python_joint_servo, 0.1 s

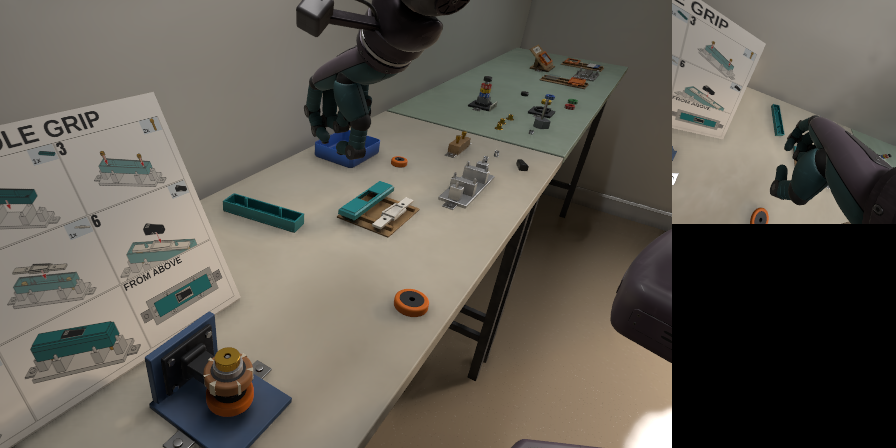R joints -51 24 8 85 -42 62 83, 427 400 1034, 0 0 -100, 99 -13 0, 12, tips 17 27 105, 18 64 106, 6 43 73, -10 40 65, -21 39 59. Torso joints 616. Base. Camera 20 760 1263, 63 -58 -52, -64 -76 7
arm.servo_j([-0.897, 0.411, 0.146, 1.482, -0.739, 1.084, 1.455])
arm.gripper.move(0.012)
arm.move_thumb(0.017, 0.027, 0.105)
arm.move_index(0.018, 0.064, 0.106)
arm.move_middle(0.006, 0.043, 0.073)
arm.move_ring(-0.010, 0.040, 0.065)
arm.move_little(-0.021, 0.039, 0.059)
torso.move(0.616)
base.move(0.000, 0.000, 0.000)

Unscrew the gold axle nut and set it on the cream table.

arm.servo_j([-1.013, 0.538, 0.158, 1.313, -0.755, 1.207, 1.544])
arm.gripper.move(0.018)
arm.move_thumb(0.017, 0.024, 0.106)
arm.move_index(0.017, 0.071, 0.107)
arm.move_middle(0.006, 0.044, 0.075)
arm.move_ring(-0.010, 0.040, 0.067)
arm.move_little(-0.022, 0.039, 0.060)
